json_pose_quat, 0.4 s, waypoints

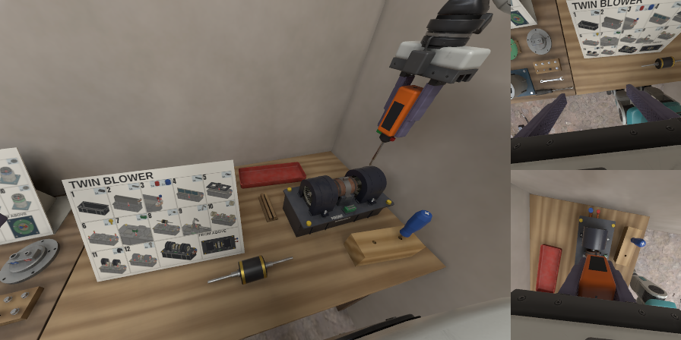R 442 -450 359, 1 -1 -100, -100 -2 -1, 42. L 329 320 388, 0 0 -100, 0 -100 0, 128. Base. Camera 151 -21 562, 72 -19 -67, -25 -97 0
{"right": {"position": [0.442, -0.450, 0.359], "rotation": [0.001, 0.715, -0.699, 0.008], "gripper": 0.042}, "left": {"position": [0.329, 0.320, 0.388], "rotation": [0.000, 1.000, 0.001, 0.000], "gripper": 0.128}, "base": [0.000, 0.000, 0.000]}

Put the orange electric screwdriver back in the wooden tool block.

{"right": {"position": [0.386, -0.422, 0.302], "rotation": [0.002, 0.715, -0.699, 0.001], "gripper": 0.032}}
